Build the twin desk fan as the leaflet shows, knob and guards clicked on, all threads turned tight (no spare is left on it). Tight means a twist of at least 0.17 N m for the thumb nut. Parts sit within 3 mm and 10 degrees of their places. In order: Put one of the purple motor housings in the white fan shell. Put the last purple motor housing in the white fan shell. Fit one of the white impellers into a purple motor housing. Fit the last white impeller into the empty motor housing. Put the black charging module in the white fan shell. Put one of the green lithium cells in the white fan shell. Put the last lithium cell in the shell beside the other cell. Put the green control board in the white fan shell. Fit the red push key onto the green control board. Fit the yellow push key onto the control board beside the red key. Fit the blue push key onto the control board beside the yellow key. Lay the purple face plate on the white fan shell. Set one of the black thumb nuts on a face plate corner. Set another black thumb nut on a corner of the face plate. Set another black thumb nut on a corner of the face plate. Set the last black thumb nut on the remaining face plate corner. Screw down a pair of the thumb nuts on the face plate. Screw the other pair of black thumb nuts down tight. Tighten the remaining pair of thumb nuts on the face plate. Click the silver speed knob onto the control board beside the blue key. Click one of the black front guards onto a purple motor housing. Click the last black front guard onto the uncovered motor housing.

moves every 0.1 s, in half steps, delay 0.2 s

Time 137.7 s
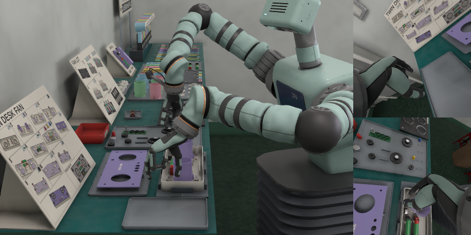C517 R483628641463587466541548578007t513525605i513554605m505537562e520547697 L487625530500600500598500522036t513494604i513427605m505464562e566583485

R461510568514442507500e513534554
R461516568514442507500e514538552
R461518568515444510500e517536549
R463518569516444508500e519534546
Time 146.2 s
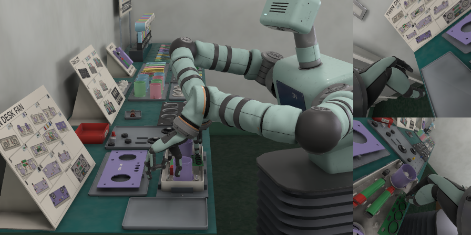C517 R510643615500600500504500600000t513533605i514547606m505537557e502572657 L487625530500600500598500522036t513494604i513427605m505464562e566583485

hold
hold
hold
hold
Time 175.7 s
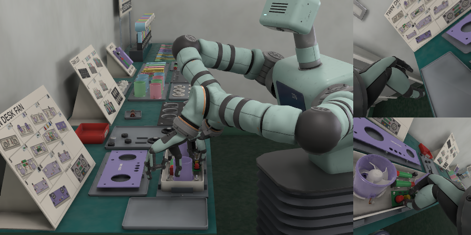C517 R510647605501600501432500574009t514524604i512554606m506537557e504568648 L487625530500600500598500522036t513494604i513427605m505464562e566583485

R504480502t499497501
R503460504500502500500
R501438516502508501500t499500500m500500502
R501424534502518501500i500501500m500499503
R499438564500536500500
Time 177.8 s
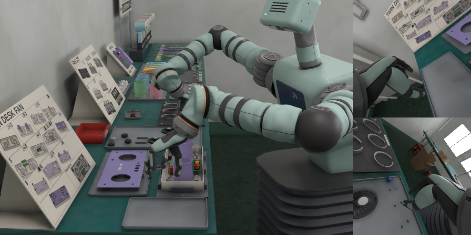C517 R506643701501600499591500542011t513523605i513556606m505536562e537571729 L487625531500600500598500522036t513494604i513427605m505464562e566583485

R501516550504526502500
R502506523502512501500
hold
hold
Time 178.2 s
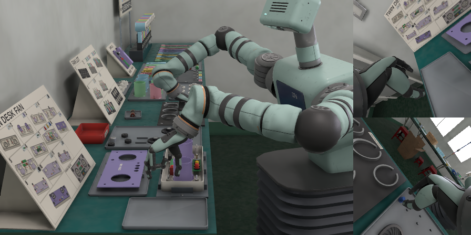C517 R506648716501600500599500514011t513523605i513556606m505536562e544572733 L487625531500600500598500522036t513494604i513427605m505464562e566583485

hold
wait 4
R501496498
R500496496
hold
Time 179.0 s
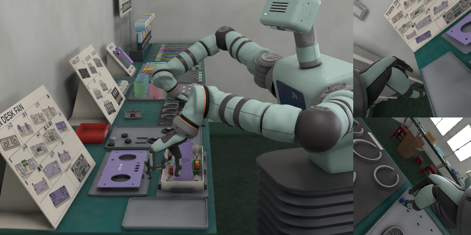C517 R506648716500600500599500513011t513523605i513556606m505536562e544572733 L487625531500600500598500522036t513494604i513427605m505464562e566583485

hold
hold
R502498496
R500500496
R502508496
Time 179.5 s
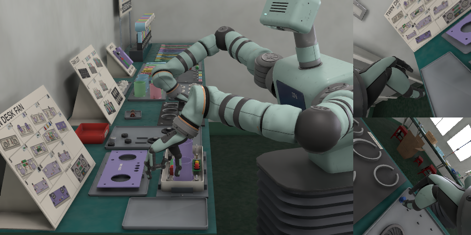C517 R506648716500600500599500513011t513523605i513556606m505536562e543572733 L487625531500600500598500522036t513494604i513427605m505464562e566583485

R502518496
R503520499499500502500
R502514501
R503506499
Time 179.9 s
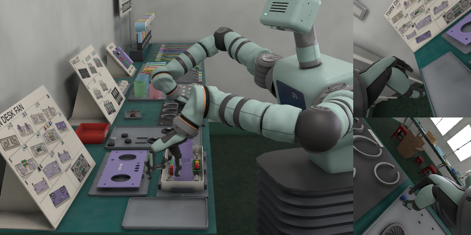C517 R505651715500600500599500513011t513523605i513556606m505536562e542573732 L487625531500600500598500522036t513494604i513427605m505464562e566583485

hold
hold
Rt500503500i500495500
Rt500505500i501493500
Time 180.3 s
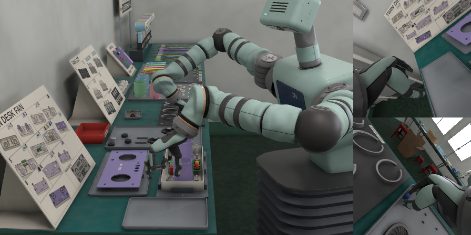C517 R505653715500600500599500513011t513523605i513556606m505536562e541574732 L487625531500600500598500522036t513494604i513427605m505464562e566583485

Rt500505500i501493500
Rt500505500i501492500
Rt500505500i501493499
Rt501503499i501495498
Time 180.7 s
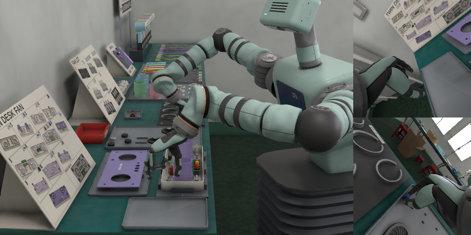C517 R505653715500600499599500513003t513527605i513549606m505537562e541574732 L487625531500600500598500522036t513494604i513427605m505464562e566583485

Rt501505498i501494497m500500498
Rm500500497
Rt500506498
Rm500500497
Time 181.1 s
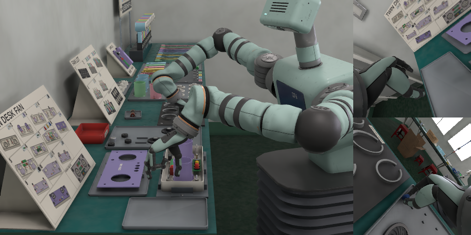C517 R505653715500600499599500513002t513527605i514547605m505537560e541574732 L487625531500600500598500522036t513494604i513427605m505464562e566583485

hold
R503494499m500500498
R503478499m500500498
R502460496
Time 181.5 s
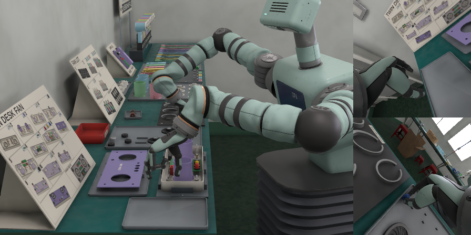C517 R506653715500600499599500513002t513528604i514547605m505537558e541574732 L487625531500600500598500522036t513494604i513427605m505464562e566583485

R502436487502492501500
R504416471500482500500
R506414440500466500500
R506424413501450498500
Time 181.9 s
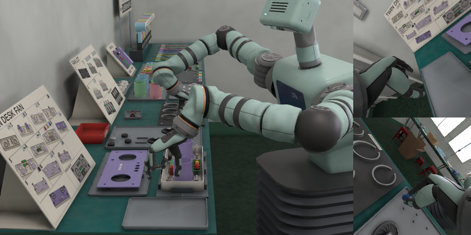C517 R505642713499600500598501518002t513528604i514547605m505537556e544572733 L487625531500600500598500522036t513494604i513427605m505464562e566583485

R505450394501438498500
R507476385501432498500e428484452
R508490383501432498500e419480438
R508494383500432500500e416486428
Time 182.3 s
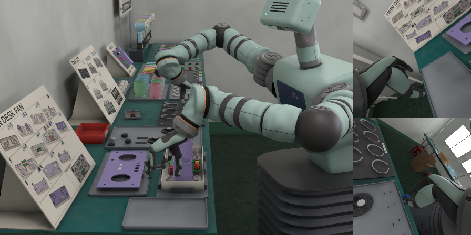C517 R506629691499600500580500560002t513528604i514547605m505537556e535568727 L487625530500600500598500522036t513494604i513427605m505464562e566583485

R510496384498430499500
R510498384498430499500
R508498383498430499500
R508498383498430499500
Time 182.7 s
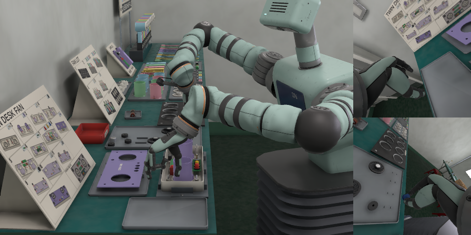C517 R508629665499600501540499592002t513528604i514547605m505537556e518565709 L487625530500600500598500522036t513494604i513427605m505464562e566583485

R508498383498430499500
R508498383498430499500
R510498384498430499500
R509500386498430499500
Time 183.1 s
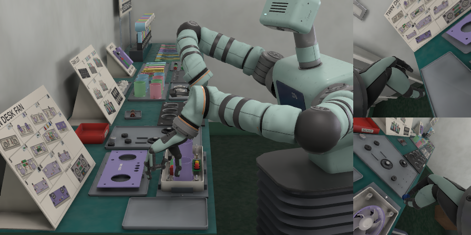C517 R508629643500600501495499600002t513528604i514547605m505537556e508562690 L487625530500600500598500522036t513494604i513427605m505464562e566583485

R508502392496434498500
R508510401496440498500
R506530427497454501500
R503550454497472501500e490540454
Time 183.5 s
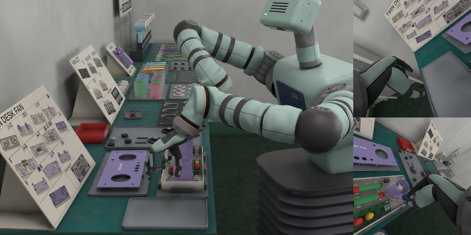C517 R510630616500600501443499582002t513528604i514547605m505537556e506558661 L487625530500600500598500522036t513494604i513427605m505464562e566583485

R502554479497486501500e486546475
R503546495e488538489
R504526502
R503512504
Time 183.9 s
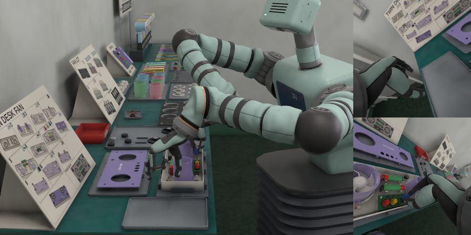C517 R510641610500600501433499574002t513528604i514547605m505537556e504566654 L487625530500600500598500522036t513494604i513427605m505464562e566583485

R501506503
R502506501
R502504501
R501502503
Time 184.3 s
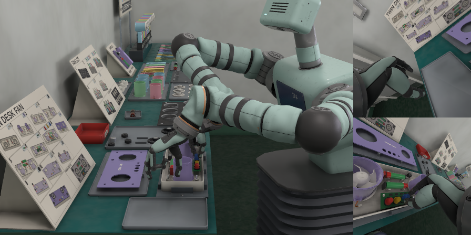C517 R510643610500600500432499574002t513528604i514547605m505537556e503568654 L487625530500600500598500522036t513494604i513427605m505464562e566583485

hold
hold
Rt502506499
hold
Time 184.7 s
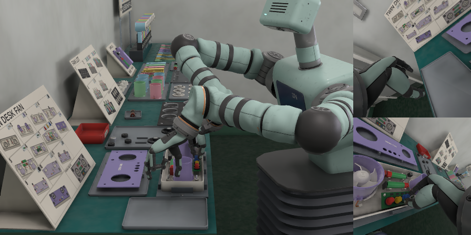C517 R510644610500600500432500574002t513528604i514547605m505537556e503568653 L487625530500600500598500522036t513494604i513427605m505464562e566583485

hold
hold
hold
hold
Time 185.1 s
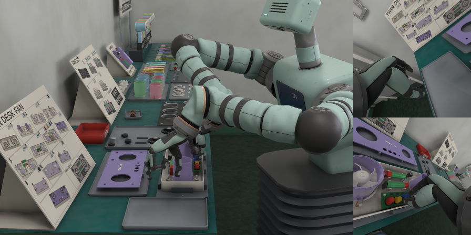C517 R510644610500600500432500574002t514528605i514547605m505537556e503568653 L487625530500600500598500522036t513494604i513427605m505464562e566583485

hold
R503498504t500506498
hold
R503498504
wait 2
